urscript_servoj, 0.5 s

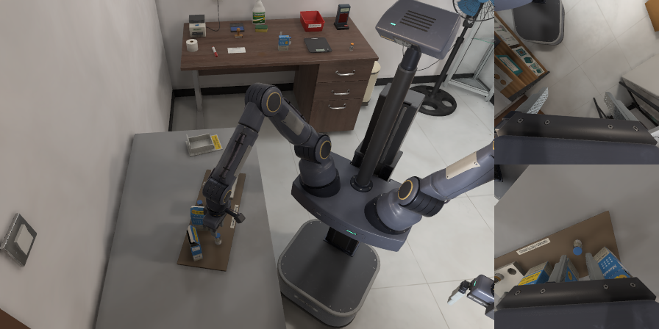R joints 7 31 -3 92 -27 55 86, 493 -324 923, 1 -7 -100, 98 18 0, 35. L joints 21 4 0 90 -19 79 -18, 376 422 1089, 0 0 -100, 0 100 0, 110. Torso joints 508. Base. Camera 936 131 1930, -55 -40 -73, -59 81 0
servoj([0.1265, 0.5386, -0.0517, 1.6142, -0.4767, 0.9556, 1.4943]) # right
rq_move(173) # right
servoj([0.3632, 0.0754, -0.0018, 1.5721, -0.3321, 1.3757, -0.3197]) # left
rq_move(0) # left
set_torso([0.508])
set_base([0.000, 0.000, 0.0000])

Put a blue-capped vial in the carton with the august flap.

servoj([0.1437, 0.6073, -0.0704, 1.6283, -0.4895, 0.8657, 1.5052]) # right
set_base([0.000, 0.000, -0.0002])
